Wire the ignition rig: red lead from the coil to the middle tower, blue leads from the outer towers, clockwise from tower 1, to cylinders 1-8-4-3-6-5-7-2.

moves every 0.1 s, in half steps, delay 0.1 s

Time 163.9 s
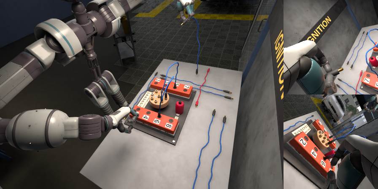C544 R470653351545589499545478586006t524539633i526577635m508554593e329583321 L558582475514598488461516591000t525456634i527428636m509444578e506557612

L563514402498488501500
L558520403498488501500e559460411
L553530401498486501500e555464409
L550534401498486501500e553474409
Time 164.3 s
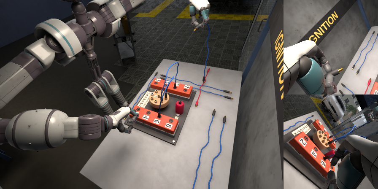C544 R470653351545589499545478586006t524539633i526577635m508554593e329583321 L571585455512599489453515587000t525456634i527428636m509444578e520548593

L546546401498488504500e552488404
L543548401498488504500e546490406
L539552403498488504500e542494403
L535558403499488503500e540502400
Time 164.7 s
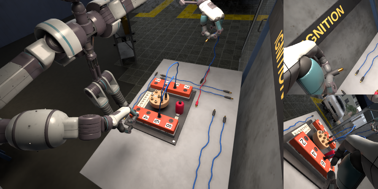C544 R470653351546589499545478586006t524539633i526577635m508554593e329582321 L580593435510599489444514582000t525456634i527428636m509444578e531544574

L531560404497488502500e536508401
L528564403497488502500
L524570405498488504500
L521574408498488504500
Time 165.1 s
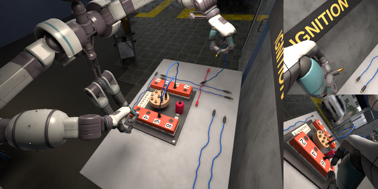C544 R470653351545589499545478586006t524539633i526577635m508554593e329582321 L587605415507599489437513577000t525456634i527428636m509444578e539545553

L518576410498488504500e521526403
L514578412498488504500e517530401
L512580411498488504500e512536401
L510580412498488504500e508542402
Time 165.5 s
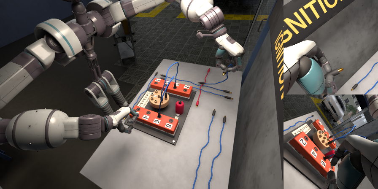C544 R470653351545589499545478586006t524539633i526577635m508554593e329583321 L591620396504599489430510571000t525456634i527428636m509444578e543550532

L510584417496490505500e504548407
L511588421495490508500t505470480e500556412
L510590427494490509500e496562417
L508596431494490509500e495566422
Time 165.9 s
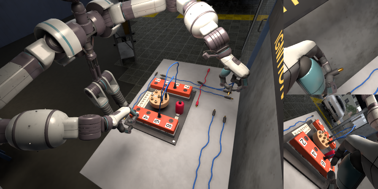C544 R470653351545589499545478586006t524539633i526577635m508554593e329582321 L593636378500599487425508565000t525456634i527428636m509444578e544560512

L506600439492490510500e493572431
L503606443490492514500e489580436
L504604447488492515500e484580442
L502608451487492513500e477586443
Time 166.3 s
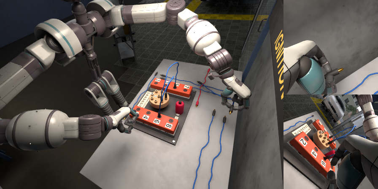C544 R470653351545589499545478586006t524539633i526577635m508554593e329582321 L594656365492598482420504560000t525456634i527428636m509444578e543574497

L497614452485492514500e474592445
L496608450483492514500e469594444
L493606449481492515500e461594444
L491598449480492513500e457592445
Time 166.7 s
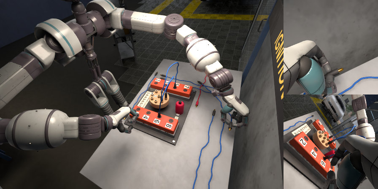C544 R470653351545589499545478586006t524539633i526577635m508554593e329582321 L593677354482594472417500556000t525456634i527428636m509444578e537592485

L491584456482492509500e457580449
L491568468485494507500
L495536482491496504500
L498516494t504472481i506527480
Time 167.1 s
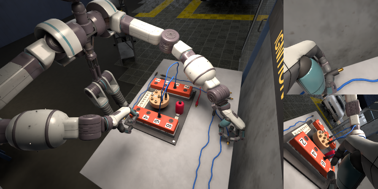C544 R470653351545589499545478586006t524539633i526577635m508554593e329582321 L591694344476589460414500552000t525456634i527428636m509444578e529609474

Lt504474484i506525483
Lt503478487i505522486m500500499
Lt503482489i504518488m500499498
Lt502486492i503515491m500500498
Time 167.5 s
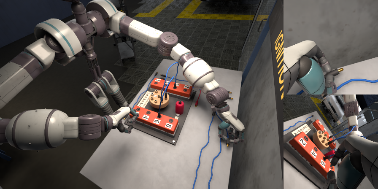C544 R470653351546589499545478586006t524539633i526577635m508554593e329582321 L591696343476588459414500551000t525456634i527428636m509444578e527611473

Lm500501500
L500506500
L500512500
L500520500
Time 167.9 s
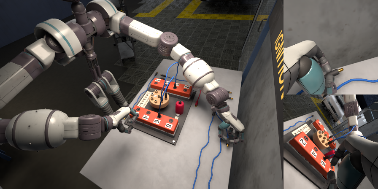C544 R470653351546589499545478586006t524539633i526577635m508554593e329582321 L591696343476588459414500551000t525456633i527428636m509444577e527611473

L500522500i503514492m500500501
L499522498
L500516500
hold
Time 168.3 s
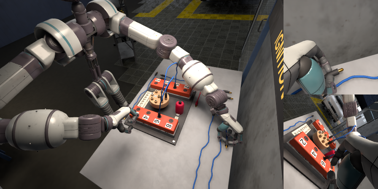C544 R470653351545589499545478586006t524539633i526577635m508554593e329583321 L590701343475588459414500551000t525456633i527428636m509444578e525614471

L500504500t502484492i503516491m500500501
Lt502481490i503518489
L500504500t503478488i503521486
L502502499t503474485i500525483
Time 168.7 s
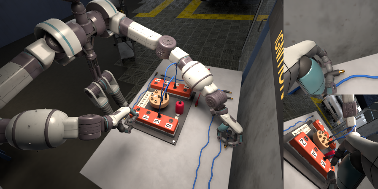C544 R470653351546589499545478586006t524539633i526577635m508554593e329583321 L590701343476588459414500551000t525456634i532428636m509444578e524615470

Li503525483
L500502500
hold
hold
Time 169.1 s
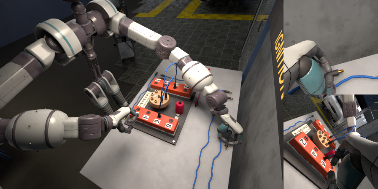C544 R470653351545589499545478586006t524539633i526577635m508554593e329583321 L591701343476588459414500551000t523456633i527428636m509444579e524615470

Lt502487494i502514493
Lt501500500i500501500
Lt500501500i500499500
hold
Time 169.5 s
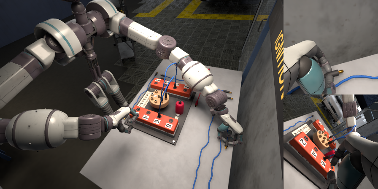C544 R470653351546589499545478586006t524539633i526577635m508554593e329583321 L591701342476588459414500551000t523456633i527428636m509444579e524615470

Lt499501500i500499500
Lt500501500i500499500
Lt500505500i500495500m500500501
Lt500509500i499491499m500501506
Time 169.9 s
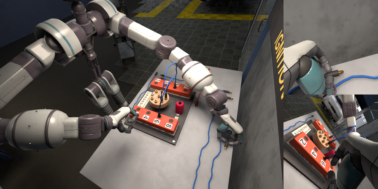C544 R470653351546589499545478586006t524539633i526577635m508554593e329583321 L591701342476588459414500551003t524458634i527426636m509444579e524615470

Lt500509500i499491498m500502509
Li499496499m500502509
Li499501500m500500507
Lm500499505
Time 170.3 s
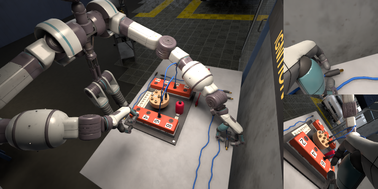C544 R470653351546589499545478586006t524539633i526577635m508554593e329582321 L591701343476588459414500551015t524467633i526417635m509446587e524615470

Li500502500
Lt500499500m500500502
hold
Lt501498500
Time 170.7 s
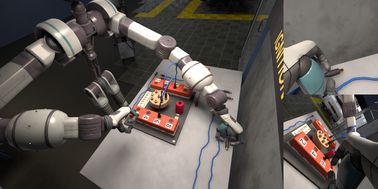C544 R470653351546589499545478586006t524539633i526577635m508554593e329582321 L591701343476588459414500551014t524467633i526419635m509446592e524615470

hold
Lt501498499
hold
L501498502t499498500i500502500
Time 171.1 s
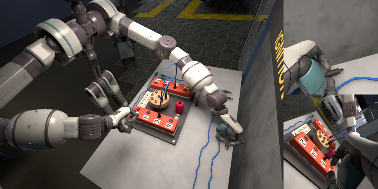C544 R470653351546589499545478586006t524539633i526577635m508554593e329582321 L591701343476588459414500551012t525465633i526420635m509446592e524615470

L507484515i500501500
L515472526502498499500t500493498i501507497m500500499
L522468538t500500501i500501500m500500501
L521476539500500500500t501500500i500501500
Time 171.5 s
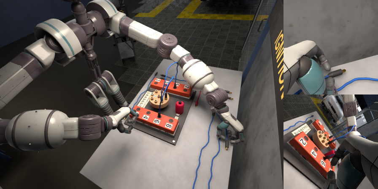C544 R470653351546589499545478586006t524539633i526577635m508554593e329582321 L592698345476588459414500550009t524463633i526422635m509446592e527612474

L512488526t501493497i501508497m500500498
L504494507t500500501i500500501m499500500
Lt500497499i500503499
Lt499503502i499495502
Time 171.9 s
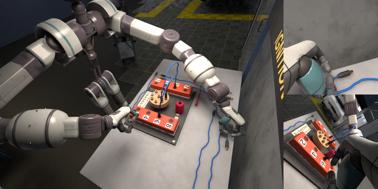C544 R470653352546589499545478586006t524539633i526577635m508554593e329582321 L595695350476588459413500550001t525458631i527428633m509446591e531610480

L498502497
L493506485500494500500
L484512472500490500500
L479518461500488500500e482496457
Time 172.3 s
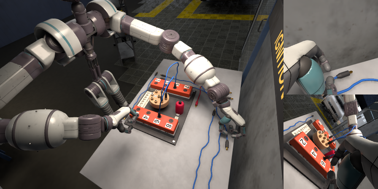C544 R470653351546589499545478586006t524539633i526577635m508554593e329582321 L595695349477588458413500549006t524461633i526423635m508446593e530610479

L480522458500486500500
L486524471
L490526485500494500500
L499524496
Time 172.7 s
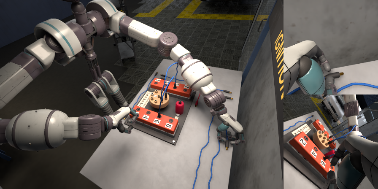C544 R470653351546589499545478586006t524539633i526577635m508554593e329582321 L590700342480588457409500542006t524461633i526423635m508446593e526611471

L502516499
L501514502502500499500
hold
hold
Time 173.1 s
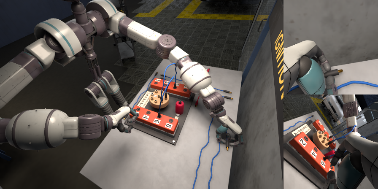C544 R470653352546589499545478586006t524539633i526577635m508554593e329583321 L591702341481588456409500540005t525460633i526423635m508446593e524613468

Lt498501501m501499500
Lt498497501i500501501
Lt498494501i500504501
Lt499495501
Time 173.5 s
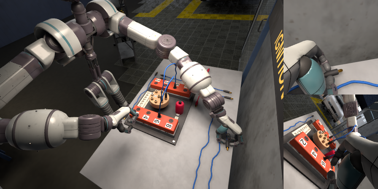C544 R470653352545589499545478586006t524539633i526577635m508554593e329583321 L590702341480588457409500540005t525460633i526423635m509445593e524613468

Lt499501500i500502500
Lt500489495i502512494m500501498
Lt502477488i505522487m500501496
L500512500t503470482i506527481
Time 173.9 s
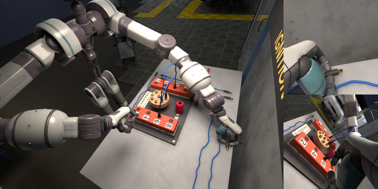C544 R470653351546589499545478586006t524539633i526577635m508554593e329583321 L590702341481588457409500540002t526458633i527426635m509445592e524613468

Lt503470482i506526482m500500496
Lm500500496
Lm500500496
Lt503471483m500500496
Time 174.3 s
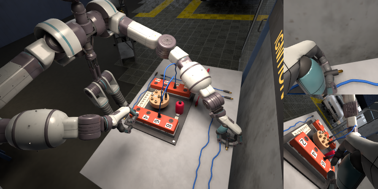C544 R470653351546589499545478586006t524539633i526577635m508554593e329583321 L590702341481588457408500540000t526456632i527428634m509446587e524613468

Lm500500496
hold
Lm500500496
L500508500
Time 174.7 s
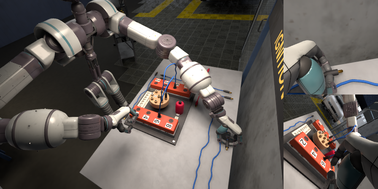C544 R470653351546589499545478586006t524539633i526577635m508554593e329583321 L590702341481588457408500540000t525456632i527428634m509446582e524612468

L501492502
L501472502i506527482m500498498
L499438506503504498500
L493408512507506496500t504474485i505524484e542426539
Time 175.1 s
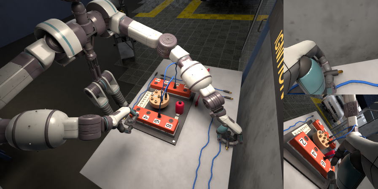C544 R470653351546589499545478586006t524539633i526577635m508554593e329582321 L590700341481588457408500540000t524456632i527428635m509445579e526611470

L489388519513508494500t504477488i505521487m500499498e546408544
L485382524515510493500t503479489i504520488m500500499e541404545
L482380528516512495500t504476487i505522486e537408545
L482378531517512494500t504473485i505525484m500501501e528406544
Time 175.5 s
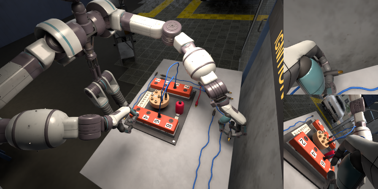C544 R470653351546589499545478586006t524539633i526577635m508554593e329582321 L589679345483592464410501545000t524456632i527427635m509443577e535594479

L481382536517512494500t505471482i506527481e523410542
L480386539517512494500e518412543
L478386543516512495500e515416545
L474388545516514492500e512418547
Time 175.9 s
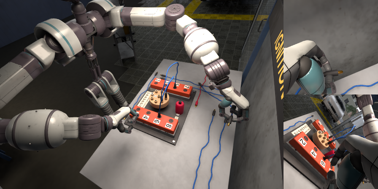C544 R470653351546589499545478586006t524539633i526577635m508554593e329582321 L586654353487596475414501551000t524456632i527427635m509444578e540574488

L472388549516514492500e508418549
L471394555516514492500e504420550
L469396558515514493500e502424554
L468394561515514493500e498424556
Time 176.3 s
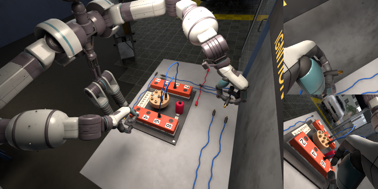C544 R470653351546589499545477586006t524539633i526577635m508554593e329582321 L580632363492599486419501559000t524456632i527428635m509444578e542558499

L467400567516514492500e496430560
L466404572513514491500e494434564
L467406578512514492500e490440573
L469410584510514493500e490448580
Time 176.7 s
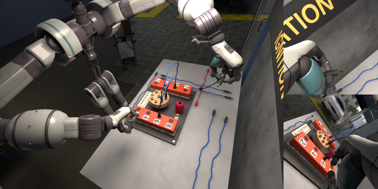C544 R470653351546589499545477586006t524539633i526577635m508554593e329582321 L574611377498600495425502566000t524456632i527428635m509444578e541543512

L472418590509514496500e490458588
L476426595506514498500e489468593
L480426601504514499500e485476602
L482430605503514501500e481482607
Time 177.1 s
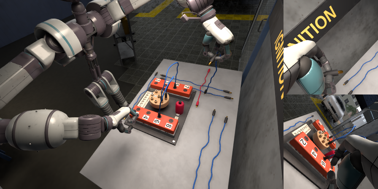C544 R470653351546589499545477586006t524539633i526577635m508554593e329582321 L569594395503600500432502573000t524456632i527428635m509444578e539534530

L483440609502514503500e480494608
L482444612501514504500e476502611
L479450614499512506500e473510613
L474460615501512504500e469516611
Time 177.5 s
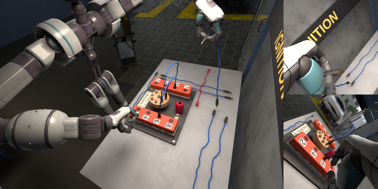C544 R470653351546589499545477586006t524539633i526577635m508554593e329582321 L565581417503600500439502579000t524456632i527427635m509444578e535532553

L469470613501510504500e465522608
L463472612501510504500e460524607
L457486614501510504500e456530605
L453494614501510504500e452538605
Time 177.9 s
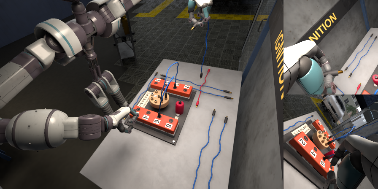C544 R470653351546589499545477586006t524539633i526577635m508554593e329582321 L559574440501600499445502583000t524456632i527428635m509444578e527536576

L448500615501508504500e445546607
L445506617501508504500e441552600
L444506615501508504500e434554597
L443508614501508504500
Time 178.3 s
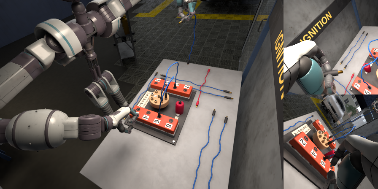C544 R470653351546589499545477586006t524539633i526577635m508554593e329582321 L548573464499600498450502586000t524456632i527428635m509444578e516546598

L443506614502508503500
L444510615502508503500
L443510614501508504500
L445512610501508504500
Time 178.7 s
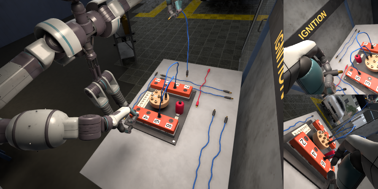C544 R470653351546589499545477586006t524539633i526577635m508554593e329583321 L536575487498600497454501589000t524456632i527427635m509444578e500559617

L450524599502508503500
L457540585502506503500e419570548
L466558565501506502500e428568540
L476572547502506503500e435562532
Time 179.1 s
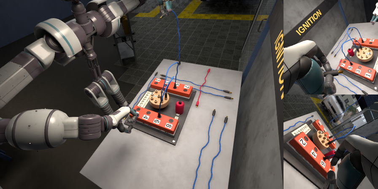C544 R470653351545589499545478586006t524539633i526577635m508554593e329583321 L525582509496600497458501591000t524456632i527428635m509444578e478578632

L482576516501510502500e455540519
L483584489502514503500
L484578458502522503500t505474485i505524484
L484564434501530504500t505476487i505522486
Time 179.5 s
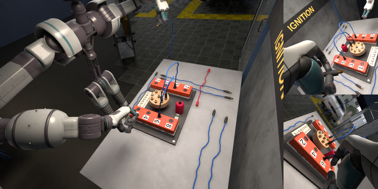C544 R470653352546589499545478586006t524539633i526577635m508554593e329583321 L521596512495600498464500593000t524456632i527427635m509444578e472583634

L482552417501538504500t505474484i505525484
L479546409502542503500t506471482i506527482
L477542405502542503500
L477542405501540502500
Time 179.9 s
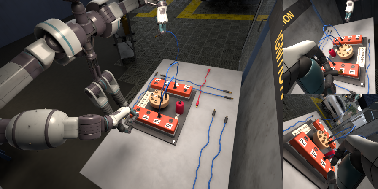C544 R470653351545589499545478586006t524539633i526577635m508554593e329583321 L517608497492600501489498599000t524456632i527427635m509444578e486574628

L477544405501538497500
L481546405499536491500e592452421
L484552405495532484500e583458418
L487556406492526477500e573468422
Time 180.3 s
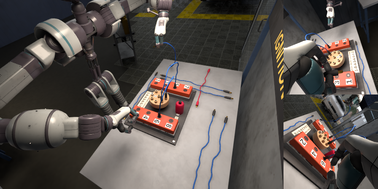C544 R470653351545589499545478586006t524539633i526577635m508554593e329583321 L513617478494600505517497599000t524456632i527427635m509444578e506563612

L489562409488522470500e564482423
L493562409484518465500e559488421
L494566411483516463500e557498422
L494568411480516463500e555512419
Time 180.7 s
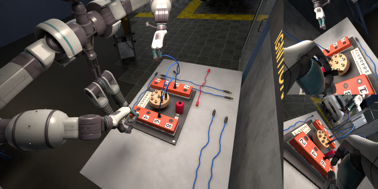C544 R470653351545589499545478586006t524539633i526577635m508554593e329582321 L512630458513599498532498595000t524456632i527427635m509444578e521558595

L497570411478516462500
L499568415478516462500
L500560423476514463500
L502552434473510463500
